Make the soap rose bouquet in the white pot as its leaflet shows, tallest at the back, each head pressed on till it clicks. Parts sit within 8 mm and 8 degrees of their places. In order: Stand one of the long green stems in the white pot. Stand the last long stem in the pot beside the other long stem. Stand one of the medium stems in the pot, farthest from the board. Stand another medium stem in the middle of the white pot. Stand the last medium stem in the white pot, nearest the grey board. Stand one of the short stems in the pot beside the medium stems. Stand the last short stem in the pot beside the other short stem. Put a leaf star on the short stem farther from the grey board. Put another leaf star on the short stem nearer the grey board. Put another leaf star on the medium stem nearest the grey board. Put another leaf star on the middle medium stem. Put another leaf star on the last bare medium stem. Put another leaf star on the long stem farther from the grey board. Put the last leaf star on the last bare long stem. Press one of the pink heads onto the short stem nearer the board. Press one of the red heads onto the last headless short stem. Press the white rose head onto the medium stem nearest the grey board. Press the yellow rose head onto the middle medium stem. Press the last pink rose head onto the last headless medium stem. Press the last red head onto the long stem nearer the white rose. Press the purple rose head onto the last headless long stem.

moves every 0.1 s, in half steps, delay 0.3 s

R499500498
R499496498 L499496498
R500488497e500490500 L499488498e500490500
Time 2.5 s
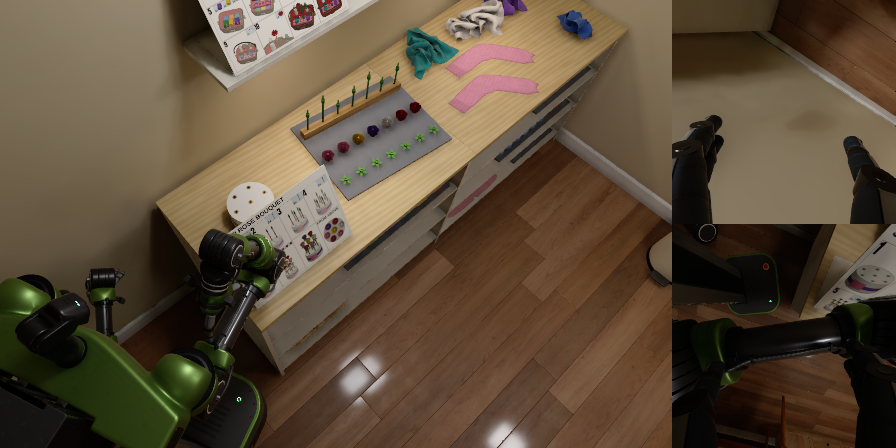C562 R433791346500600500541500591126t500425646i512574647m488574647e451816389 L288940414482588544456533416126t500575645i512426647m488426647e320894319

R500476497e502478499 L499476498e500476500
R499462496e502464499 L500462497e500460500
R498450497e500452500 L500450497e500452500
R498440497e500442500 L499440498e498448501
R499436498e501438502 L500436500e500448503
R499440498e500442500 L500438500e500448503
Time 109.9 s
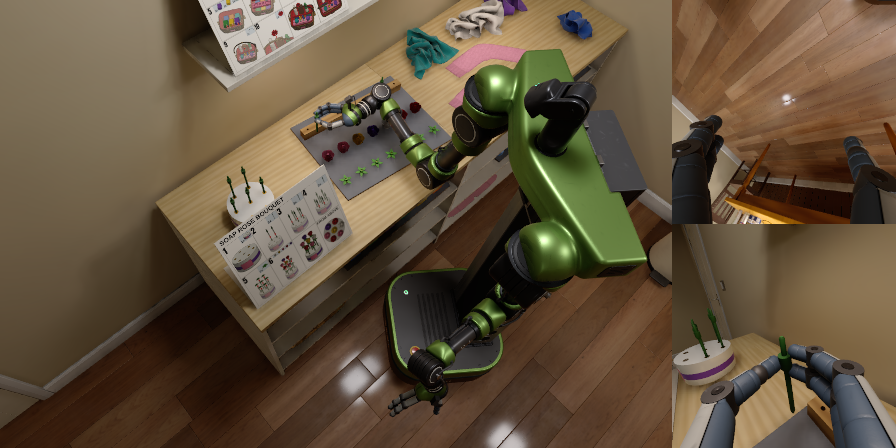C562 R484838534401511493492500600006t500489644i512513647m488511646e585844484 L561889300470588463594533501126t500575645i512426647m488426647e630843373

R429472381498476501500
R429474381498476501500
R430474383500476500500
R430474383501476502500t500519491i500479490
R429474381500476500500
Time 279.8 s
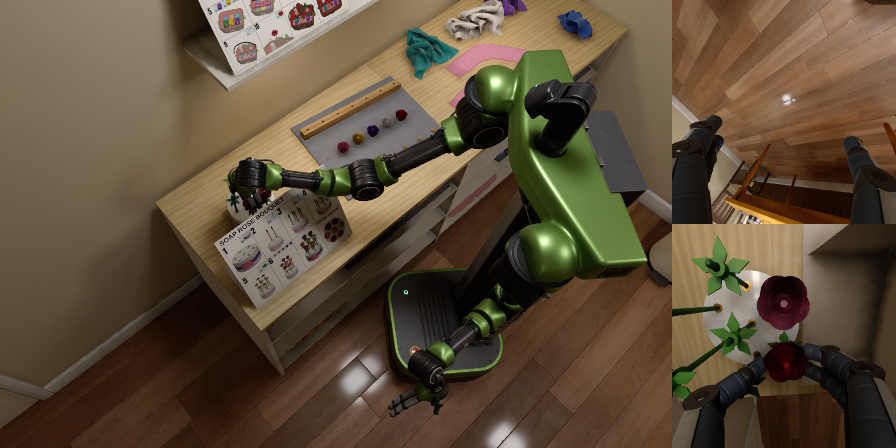C562 R431840453502600497570496428035t500474645i512527646m488526646e524809454 L561889300470588463594533501126t500575645i512426647m488426647e630843373

R503500500t500500501i500499500m500499500
R503498500t500499500i500501500m500501500
Rt500498500i500503500m500503500
Rt500497499i500504500m500504500
R503496500t500493500i500507500m500506500
R503478500t500493500m500506500
R505458504i500503500m500504500
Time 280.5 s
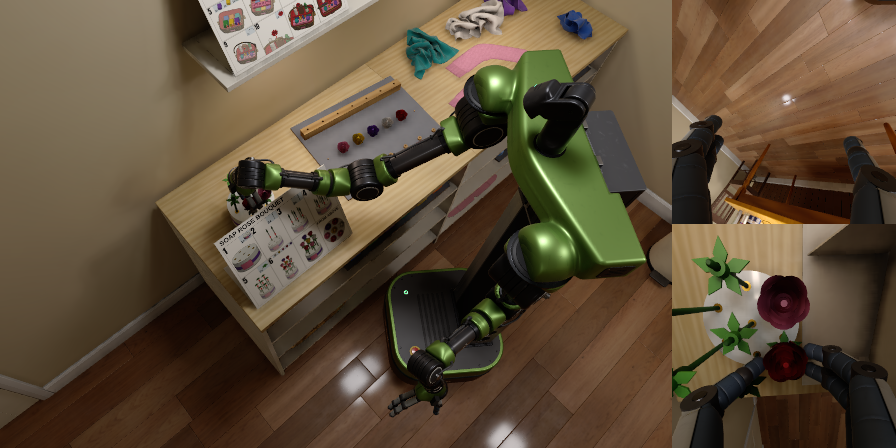C562 R432840453503600497570496428042t500471645i512530646m488530646e524809454 L561889300470588463594533501126t500575645i512426647m488426647e630843373

R520448518500504500500
R543450536500508500500t500499501i500500501
R569464558500512500500
R589478576500514500500
R600496588502514499500
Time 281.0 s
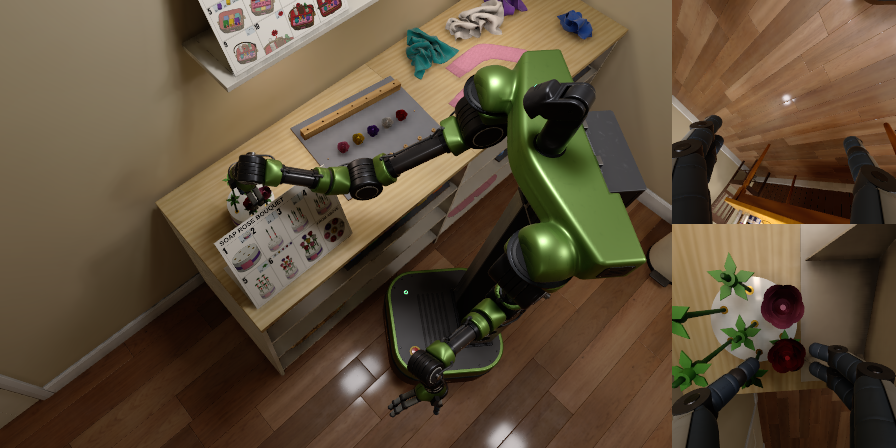C562 R434833455503600497568496427053t500464645i512535646m488535646e524810455 L561889300470588463594533501126t500575645i512426647m488426647e630843373

R604508593502514499500
R605516594502516499500
R602522594502516499500
R602526594502516499500
R602530594502516499500
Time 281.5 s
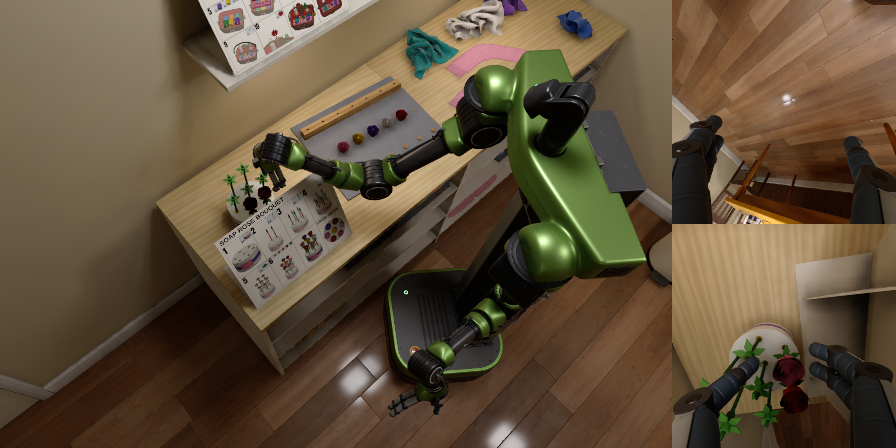C562 R452831471502600497561497421054t500464646i512535647m488535646e533820461 L561889300470588463594533501126t500575645i512426647m488426647e630843373

R602530594502516499500
R600530593502516499500
R600530593502516499500
R600530593502516499500
R601530592502516499500
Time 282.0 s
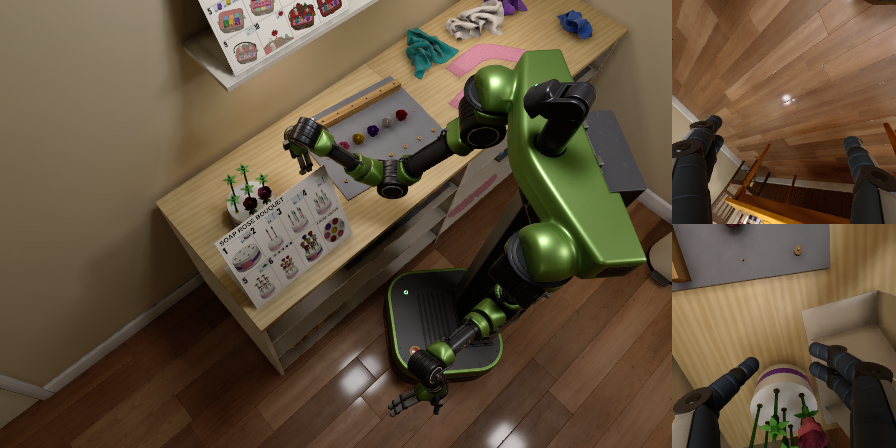C562 R475838493501600498550498414054t500464646i512535647m488535646e551834471 L561889300470588463594533501126t500575645i512426647m488426647e630843373

R600530591502516499500
R600530591502516499500
R598530592502516499500
R598530592502516499500
R598530592502516499500
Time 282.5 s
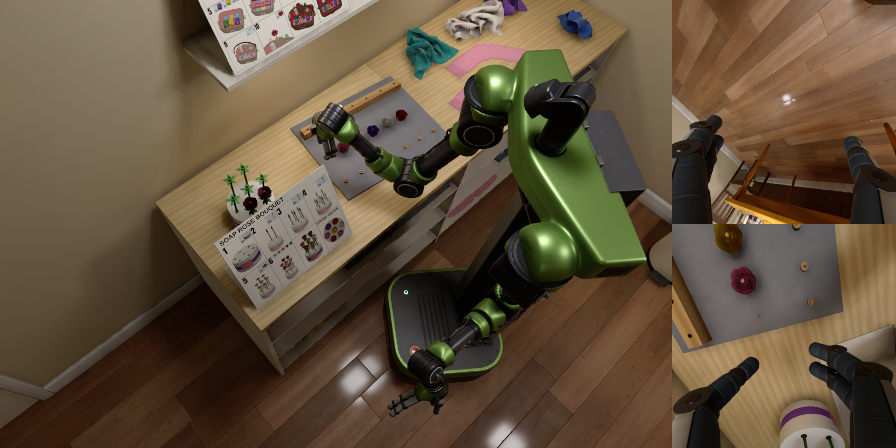C562 R494844511501600498541498409054t500464646i512535647m488535646e564840476 L561889300470588463594533501126t500575645i512426647m488426647e630843373

R600530591503516500500
R600530591503516500500
R600530591503516500500
R601530592503516500500
R600530591503516500500
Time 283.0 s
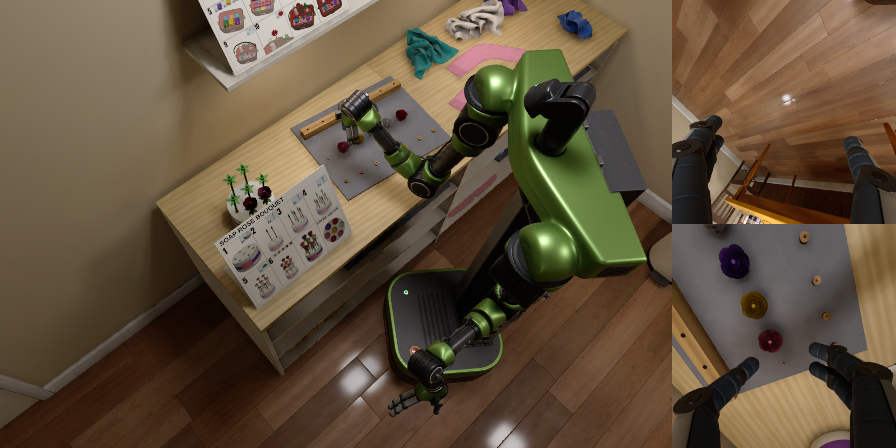C562 R515851531501600499530498404054t500464646i512535647m488535646e578844478 L561889300470588463594533501126t500575645i512426647m488426647e630843373

R600530591502516499500
R598530587502516499500
R591528582502516499500
R577524565503514500500
R558518549503512500500
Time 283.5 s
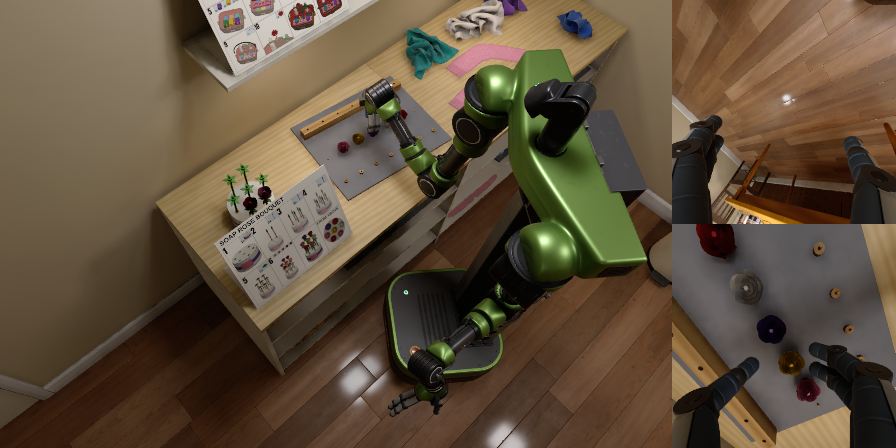C562 R536857551500600499518499402054t500464646i512535647m488535646e587846478 L561889300470588463594533501126t500575645i512426647m488426647e630843373

R538510532503510500500
R523504518502508499500
hold
R504500502
hold
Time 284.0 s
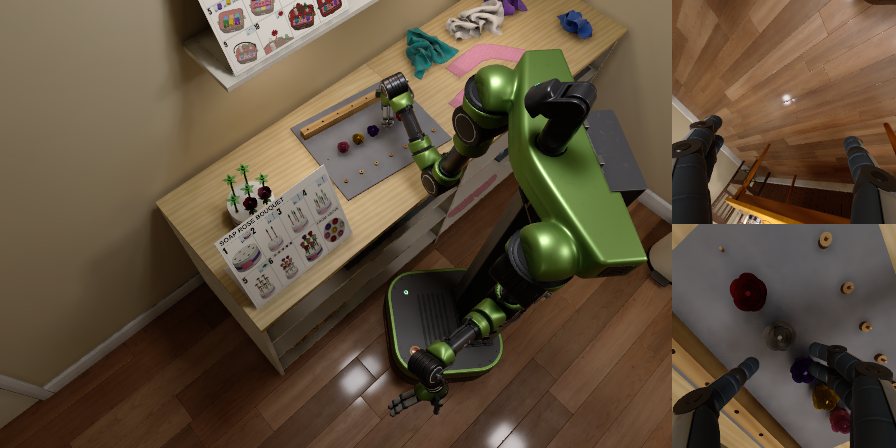C562 R550862563500600500508500400054t500464646i512535647m488535646e590846480 L561889300470588463594533501126t500575645i512426647m488426647e630843373

hold
R502498499
hold
R500498497
hold
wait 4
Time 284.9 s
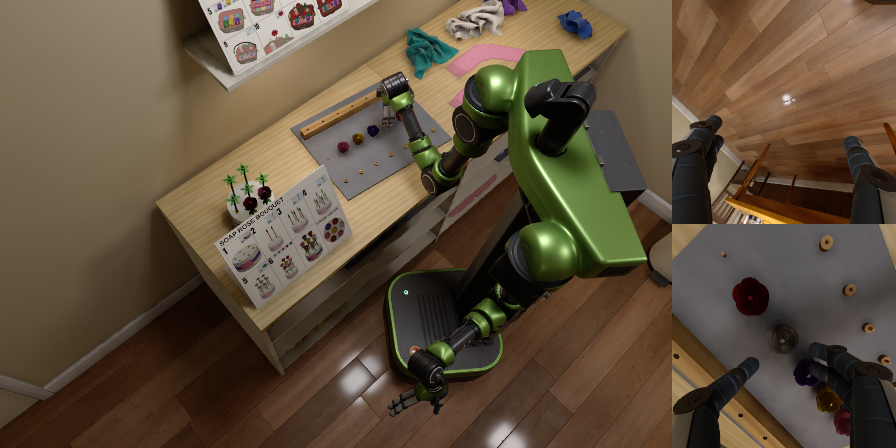C562 R550862563501600500507500400054t500464646i512535647m488535646e590846480 L561889300470588463594533501126t500575645i512426647m488426647e630843373

hold
R509510499
R516524501
R518540502500500503500
R516546501
R510548500
R504542499
R502528499
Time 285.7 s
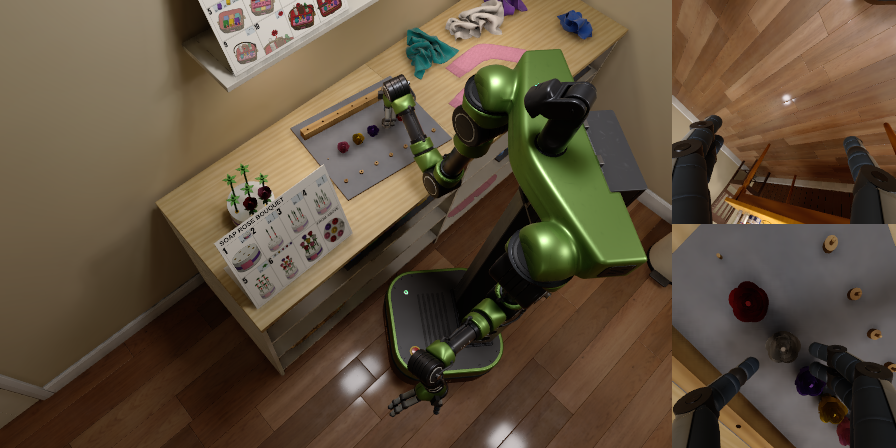C562 R552868564500600500507500400054t500464646i512535647m488535646e592846477 L561889300470588463594533501126t500575645i512426647m488426647e630843373

R502514499
hold
hold
hold
Rt500505500i500495500m500495501
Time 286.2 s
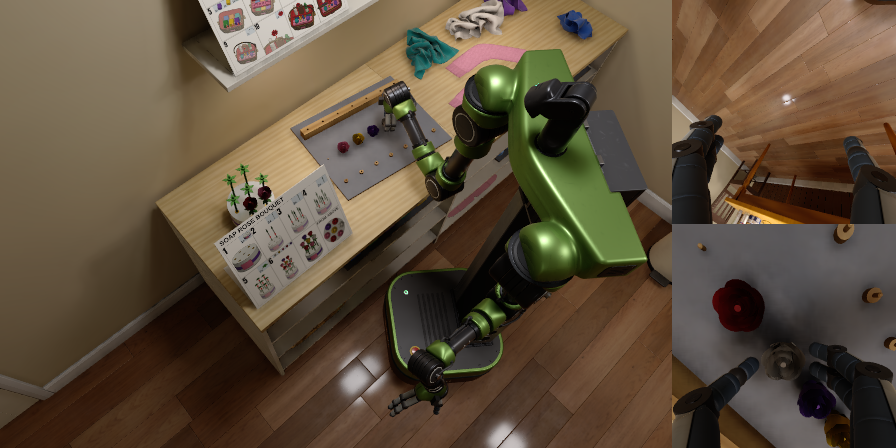C562 R553874564500600500507500400054t500464646i512535647m488535646e593847475 L561889300470588463594533501126t500575645i512426647m488426647e630843373

hold
Rt500505500i500494500m500495500
Rt500506500i500494500m500494500
Rt500506500i500494500m500494500
Rt500506500i500494500m500495500
Rt500503499i500498499m500498499
Rt500506498i500496499m500496499
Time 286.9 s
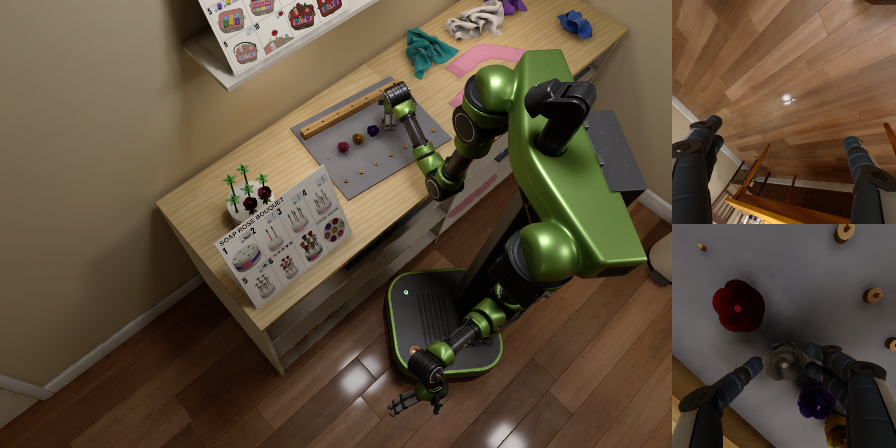C562 R553874564500600500507500400042t500470646i512529647m488529647e594847475 L561889300470588463594533501126t500575645i512426647m488426647e630843373

Rt500510497i500493498m500493498
Rt500511497i500492498m500492498
Ri500491498m500491498
hold
hold
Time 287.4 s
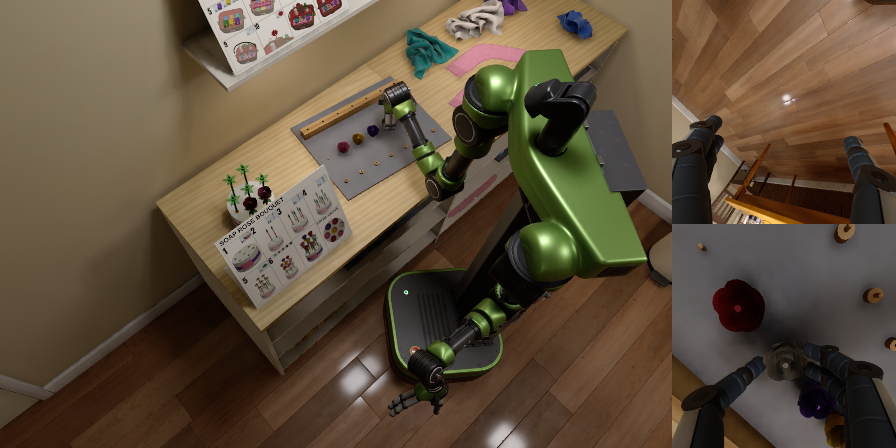C562 R553874564500600500507500400038t500472645i512527647m488527647e594847475 L561889300470588463594533501126t500575645i512426647m488426647e630843373

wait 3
R502488499
R502476499
R502468499
R500466497
R496466495
R490464490500498500500
R472460476499496498500
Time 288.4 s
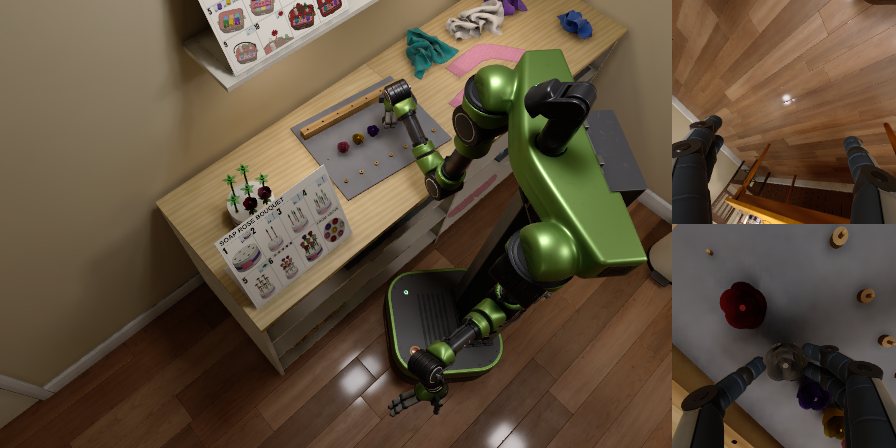C562 R553869564500600500507500400038t500472645i512527647m488527647e593846476 L561889300470588463594533501126t500575645i512426647m488426647e630843373

R455452458499494498500
R433446442500492500500
R418444428500492500500
R408446421498492501500
R404448419497492500500
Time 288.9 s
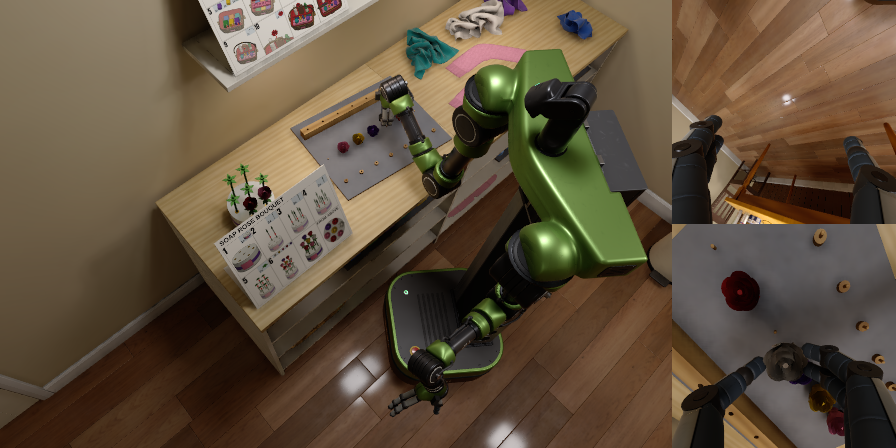C562 R547862559500600500510500400038t500472645i512527647m488527647e591846478 L561889300470588463594533501126t500575645i512426647m488426647e630843373

R401452418497492500500
R401458418497492500500
R399462418498490501500
R399464418498490501500
R399464418498492501500
